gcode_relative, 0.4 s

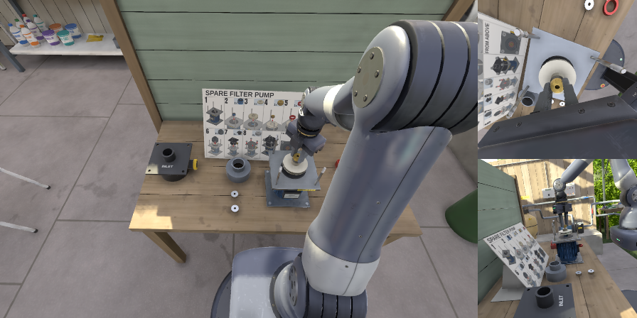R 450 -21 224, 0 1 -100, -80 -60 0, 23. Base. Camera 13 157 799, 59 2 -81, 4 -100 0

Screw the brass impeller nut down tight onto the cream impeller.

G91 G1 X0.0 Y0.1 Z-0.2 A0.0 B0.3 C-39.7 S0.0
